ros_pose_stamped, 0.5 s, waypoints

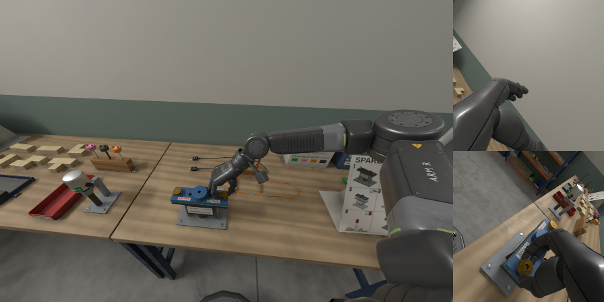R 395 -98 976, 0 0 -100, 10 100 0, 20, tips 14 30 124, 23 66 125, 6 65 125, -10 43 56, -22 42 51. L 332 184 1447, 70 -70 -8, -70 -68 -19, 96, tips 15 12 123, 21 -106 124, 4 -106 125, -13 -107 122, -28 -104 102. Base. Head -15 38. Camera 82 -23 1431, 75 -20 -63, -26 -97 0
right_pose: {position: {x: 0.3950, y: -0.0981, z: 0.9755}, orientation: {x: 0.048, y: 0.999, z: -0.002, w: 0.001}}
right_gripper: {position: 0.0205}
right_thumb: {thumb_x: 0.0139, thumb_y: 0.0297, thumb_z: 0.1240}
right_index: {index_x: 0.0234, index_y: 0.0656, index_z: 0.1251}
right_middle: {middle_x: 0.0059, middle_y: 0.0649, middle_z: 0.1247}
right_ring: {ring_x: -0.0103, ring_y: 0.0431, ring_z: 0.0561}
right_little: {little_x: -0.0218, little_y: 0.0415, little_z: 0.0512}
left_pose: {position: {x: 0.3322, y: 0.1836, z: 1.4471}, orientation: {x: 0.649, y: -0.346, z: 0.648, w: 0.197}}
left_gripper: {position: 0.0960}
left_thumb: {thumb_x: 0.0150, thumb_y: 0.0120, thumb_z: 0.1231}
left_index: {index_x: 0.0211, index_y: -0.1056, index_z: 0.1242}
left_middle: {middle_x: 0.0040, middle_y: -0.1062, middle_z: 0.1253}
left_ring: {ring_x: -0.0126, ring_y: -0.1069, ring_z: 0.1215}
left_little: {little_x: -0.0281, little_y: -0.1044, little_z: 0.1022}
base: {forward: 0.0000, left: 0.0000, turn_left: 0.000}
head: {pan: -0.262, tilt: 0.662}

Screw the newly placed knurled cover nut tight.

right_pose: {position: {x: 0.3933, y: -0.0974, z: 0.9749}, orientation: {x: 0.352, y: 0.936, z: -0.003, w: 0.001}}
right_gripper: {position: 0.0060}
right_thumb: {thumb_x: 0.0176, thumb_y: 0.0469, thumb_z: 0.1191}
right_index: {index_x: 0.0225, index_y: 0.0580, index_z: 0.1231}
right_middle: {middle_x: 0.0058, middle_y: 0.0574, middle_z: 0.1222}
right_ring: {ring_x: -0.0104, ring_y: 0.0434, ring_z: 0.0559}
right_little: {little_x: -0.0210, little_y: 0.0406, little_z: 0.0519}
left_pose: {position: {x: 0.3323, y: 0.1844, z: 1.4474}, orientation: {x: 0.649, y: -0.346, z: 0.648, w: 0.197}}
